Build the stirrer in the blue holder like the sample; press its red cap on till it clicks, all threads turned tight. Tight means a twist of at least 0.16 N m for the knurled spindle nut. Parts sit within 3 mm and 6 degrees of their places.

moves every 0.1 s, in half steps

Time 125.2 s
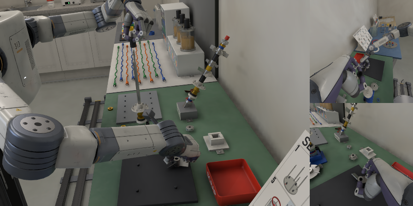C525 R506644448473589537581500559014t518526607i518567608m506543574r490540566l479539559e439573369 L478562496470590468431502572007t518469606i518438608m506455563r490457556l478458551e441557594

R497518503 L497514497
R499516502t500505500i500495500 L500516500
R500510500 L500516500
Ri500495500 L500518500
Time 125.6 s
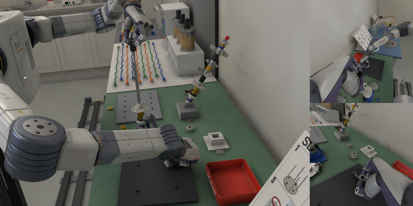C525 R506646448473589537581500559009t518530607i518564608m506543574r490540566l479539559e439575370 L477565496470590468431502572007t518469606i518438608m506455563r490457556l478458551e440559594

Rt499498500 L500526500
Rt500500499i501497499r500500499 L502534501
Rt500503498i501495497m500500498r500500497l500500498 L500536500
Rt501506498i501495497m500500497 L500534500
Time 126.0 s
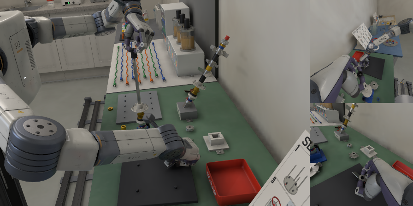C525 R506646448473589537581500559008t518529606i518562608m506543573r490540565l479539558e439575370 L477571496470590468431502572007t518469606i518438608m506455563r490457556l478458551e439562595

Rm500500497r500500497l501500497 L500528500
Rt500506498i501493498m500500497r500500497 L500524500
Rm500500497l501501498 L500522500t499496499i501507496
Ri501493497m500500497r500500497l500500498 L500526500
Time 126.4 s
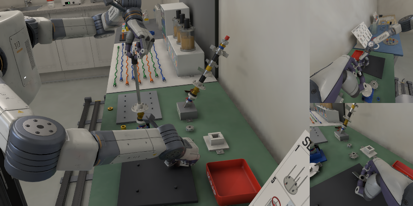C525 R506646448474589537581500559008t518530607i518562608m506543569r490540562l479540556e439575370 L477576496470590468431502572007t518469607i518439608m506455563r490457556l478458551e438565595

Rm500500497l500500498 L500542500
Rm500500497r500501497l500500498 L500556500e489520509
L500572500
Rm500500497r500501497l500501498 L502580501
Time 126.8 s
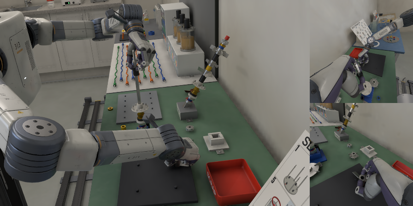C525 R506646448474589537581500559008t518530607i518562608m507543565r490541559l479540553e439575369 L477588496470590468431502572007t517469607i518439608m506455563r490457556l478458551e436569597

L500586500
L500586500
Rm500501499r500501499l500501499 L500580500
L502570501
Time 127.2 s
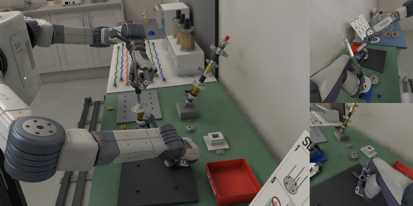C525 R506646448474589537581500559008t518530607i518562608m507544563r490541557l478541552e439575369 L477605495469590468431502572007t517469607i518439608m506455563r490457556l478458551e433577597

L502554501
Rr500502499 L500540500
L500528500
L500520500t500496498i501505497
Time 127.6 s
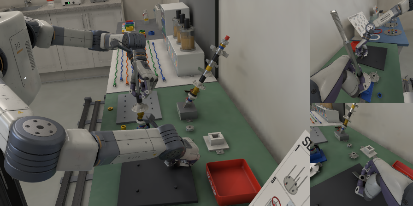C525 R506646448474589537581500559008t518530607i518562608m506544563r490543556l478541551e439575369 L477612496470590468431502572007t517469607i518439608m506455563r490457556l478458551e432581597

L500512500t500499499i500502499
Lt500501500i500499500
Lt500504500i500497500
Lt500505501i500496500
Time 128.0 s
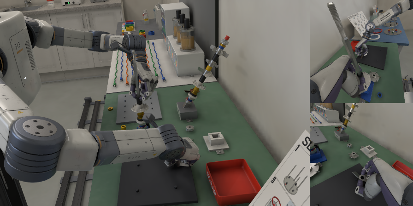C525 R506646448474589537581500559008t518530607i518562608m506544563r490543556l478541551e439575369 L477613496470590468431502572010t517471607i518437608m506455563r490457556l478458551e431582597

hold
Lt500501500m500501504r500501502l500501501
Lm500500506r500502506l501502505
Lt500499499m500500506r500501504l500502503
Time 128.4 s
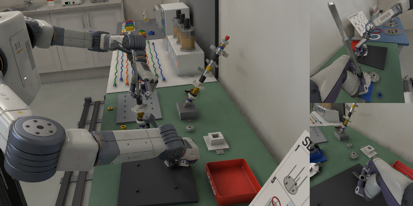C525 R506646448474589537581500559008t518530607i518562608m506544563r490543556l478541551e439575369 L477613496470590468431502572013t517473607i518434608m506456567r490459560l478459554e431582597

Lm500500506r500503504l501502505
Lm500501505r500502504l500500503
Lm500501504
Ll500500502
Lm500500501r500500502l501501502
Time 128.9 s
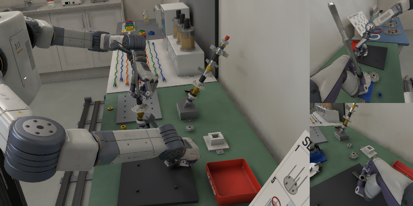C525 R506646448474589537581500559008t518530607i518562608m506544563r490543556l478541551e439575369 L477613496470590468431502572012t517473607i518434608m506457573r490461564l478460558e431582597

R500496500t501507497i502492496m500501500 L505496504
R500488500 L511486510r500499501
R500476500500498500500e503482497 L520476521r500499501
R499464502500494500500 L528472532
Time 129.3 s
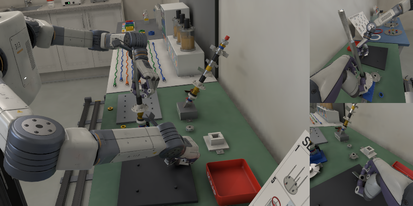C525 R506644448473589536580500560009t518530607i519562608m506545563r490543556l478541551e439573369 L479611497470590468431502572012t517473607i518434608m506457574r490460566l479461559e431581598

R499450508500488500500 L529478541
R499438516500482500500 L521488547e488484519
R498424531500476500500 L502508553
R495412547500472500500 L482526562
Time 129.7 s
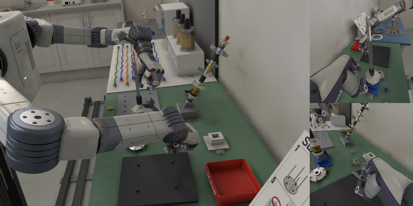C525 R506633451470589533573500568009t518530607i519562608m506545563r490543556l478541551e441569369 L484608506470590468431502572012t517473607i518434608m506457574r490460566l479461559e429578601

R491404560500470500500 L465542569501500503500
R489398566500468500500e541460536 L458550573
R489398568499466502500 L455556561
R491400566499466502500 L452562537499500502500
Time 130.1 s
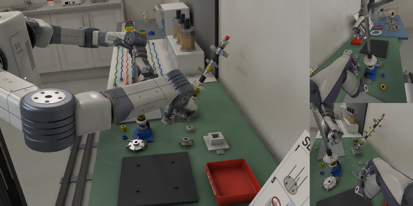C525 R504613463463589526557500582009t518530607i519562608m506545563r490543556l478541551e448562376 L476618520469590469430501572012t517473607i518434608m506457574r490460566l479461559e417580610

R491400566500466500500 L451568507
R492400565500468500500 L452574480
R491398566500468500500e544454567 L455574464499500502500
R491398568500466500500e541452576 L461568464
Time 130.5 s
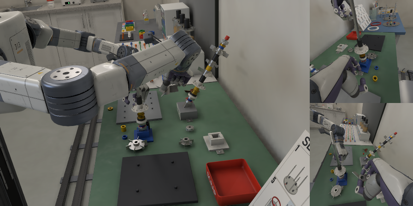C525 R502593476458589517537500593009t518530607i519562608m506545563r490543556l478541551e456555388 L466632518468589468430500572012t517473607i518434608m506457574r490460566l479461559e410585612

R491400568500466500500e537452581 L471554474
R489400568500468500500e533454586 L480542483
R490402564500468500500e527454591 L489526490
R487412559500472500500e520458586 L496512494
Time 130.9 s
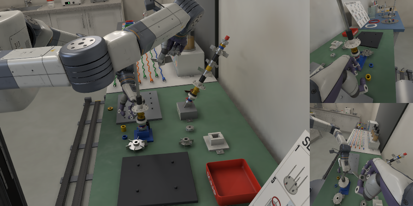C525 R499573488456589507515500599009t518530607i519562608m506545563r490543556l478541551e463546405 L462641514467589468430500572012t517473607i518434608m506457574r490460566l479461559e410588610

R482428549500476500500e513462571
R469446536500484500500e503470537
R462466521500490500500
R463482511
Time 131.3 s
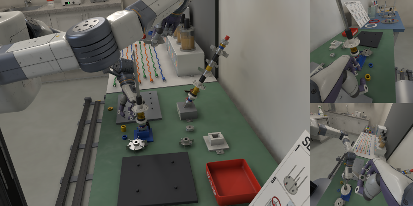C525 R494562496455589501502500600009t518530607i519562608m506545563r490543556l478541551e464539414 L462641514467589468430500572012t517473607i518434608m506457574r490460566l479461559e410589610

R474496502
hold
hold
R500500500
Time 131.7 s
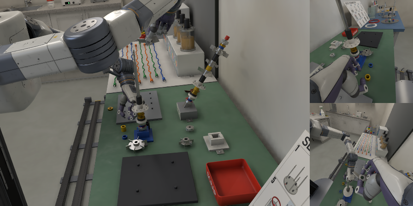C525 R491561497455589501502500600009t518530607i519562608m506545563r490543556l478541551e464539412 L462641513468589468430500572012t517473607i518434608m506457574r490460566l479461559e410589610

hold
R498500499 L498502499
R485500500 L494512494
R473502500t501506497 L485522489
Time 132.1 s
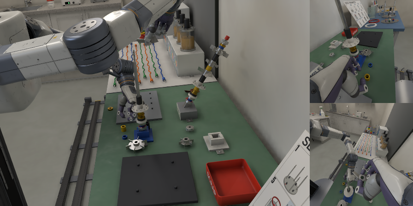C525 R489561497455589501502500600009t518530607i519562608m506545563r490543556l478541551e464540411 L461642513468589468430500572012t517473607i518434608m506457574r490460566l479461559e410589610

R460502500 L480530483
R456500500 L482530484
R456500500502500501500i500493496e492496472 L487528487
R460502502 L491524495
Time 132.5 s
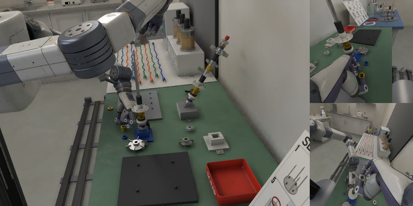C525 R481562497455589501502500600009t519530607i518562608m506545563r490543556l478541551e463540406 L458648510467589468430500572012t517473607i518434608m506457574r490460566l479461559e409592609

R468506500 L496520499
R479510500 L498516499t500495500i500505500
R492514499 Le504498499
R498514499 Li500505500
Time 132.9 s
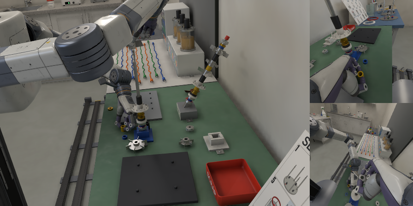C525 R477564497455589501502499600009t519530607i518562608m506545563r490543556l478541551e462541403 L457651510468589468430500572007t517470607i518437608m506457574r490460566l479461559e409593608

R500516500 L500500500t500501499i500501499
R500516500 Lt500499498i500503498m500500499r500500499
R499522502 Lt500496497i501505497m500500497r500500497l500500498
R500530500 Lt501495498
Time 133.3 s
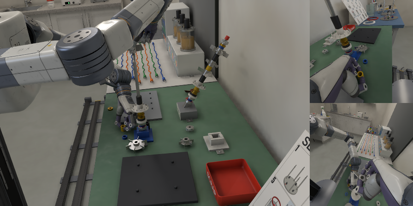C525 R477568497455589501502499600009t519530607i518562608m506545563r490543556l478541551e462543403 L457651510468589468430500572007t517469606i518438607m506457572r490460564l479461558e409593608

R500536500t499505498 Li501505498m500500497r500500497l501500497
R501536498 Lt500495499i501507498m500500497r500500497
R500526500 Lt500495498m500500497r500500497l501499497
R500518500 Lm500500497r500500497
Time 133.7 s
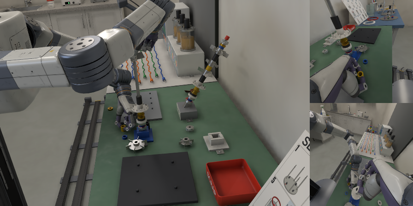C525 R477574497455589501502499600009t519530607i518562608m506545563r490543556l478541551e462546402 L457651510468589468430500572006t518469606i518439608m506457568r490460561l479460555e409593608

R500510500e500496500
R500510500 Li501507497m500500497r500500497l500500498
R500508500
R500510500
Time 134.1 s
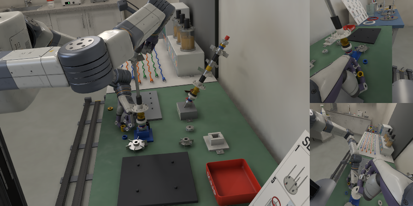C525 R477576497455589501502499600009t518530607i518562608m506545563r490543556l478541551e462546401 L457651510468589468430500572006t518469606i518439608m506457565r491460558l479460553e409593608

R500516500 Lm500499498r499499499l500499498
R500524500
R500540500
R502556501 Lm500499499r500499499l500499499
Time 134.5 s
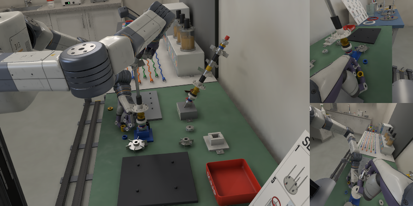C525 R477582497455589501502500600009t518530607i518562608m506545563r490543556l478541551e462549401 L457651510468589468430500572007t518469606i518438608m506456563r490459557l479459551e409593608

R500574500
R500584500e499540497
R500584500e499534497 Lr500498499
R500578500500498500500
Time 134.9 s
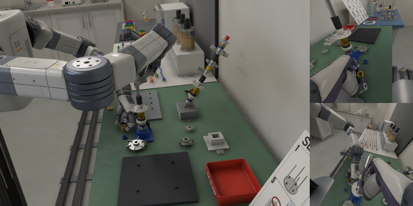C525 R477598497455589501502499600009t518530607i518562608m506545563r490543556l478541551e462556401 L457651510468589468430500572007t518469606i518438608m506455563r490458556l478458551e409592608

R500562500500494500500
R502538501500488500500 L502498501
R500522500500488500500
R498514499500490500500t500504498i501494497
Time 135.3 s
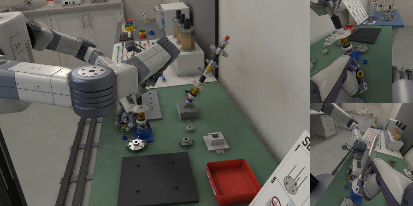C525 R477606497454589498495499600009t518530607i518562608m506545563r490543556l478541551e462562403 L457651510468589468430500572007t518469606i518438608m506455563r490457556l478458551e409593608

R500504500t500501499i500498499
R500502500t500499500i500501500
Rt500496500i500503500
Rt500495502i500504500
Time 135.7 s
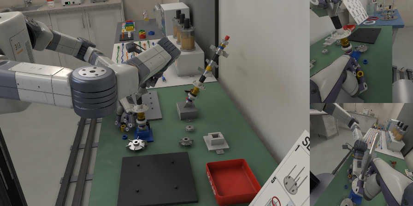C525 R477606497455589497493499600012t518528607i518564608m506545563r490543556l478541551e463563403 L457651510468589468430500572007t518469606i518438608m506455563r490457556l478458551e409593608

Rt500496501
Rt499499500i499503500m500499504r500498504l500499501
Rm500498507l501498505
Rt499501499m500498507r500498507l500499504
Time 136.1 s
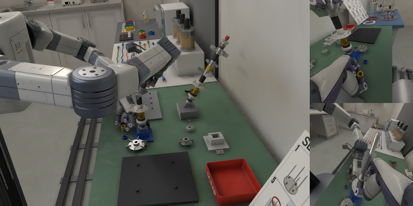C525 R477606497455589497493499600015t518526607i517568608m506544568r490541559l478540554e463563403 L457651510468589468430500572007t518469606i518438608m506455563r490457556l478458551e409593608

Ri500500499m500500506l500499503
Rm500500505l500500502
Rr500500502
Rr500500502l501500502 Lt499496499i502508496
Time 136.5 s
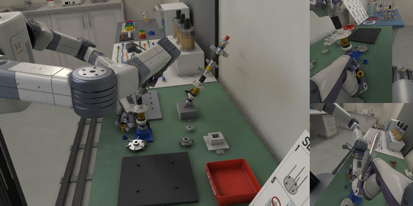C525 R477606497455589497493499600014t517526607i517568607m506543574r490541564l478540557e463563403 L457651510468589468430500572007t518469606i518438608m506455563r490457556l478458551e409593608

hold
R504494499r500500502l500500502 L500496500
R513486500l500500502 L500488500
R527478500 L502476501
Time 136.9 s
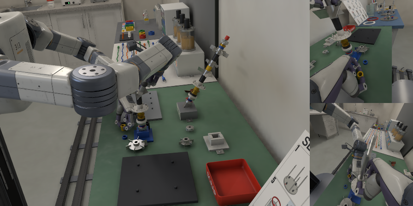C525 R478605497455589497493499600014t517526607i517568607m506543574r490541566l478539559e463562404 L457649510468589468430500572007t517469607i519439608m506455563r490457556l478458551e409592608

R538474500 L501468503
R547478496 L504458506
R551488493500504500500e505488518 L511450512
R551502485500512500500 L518446516
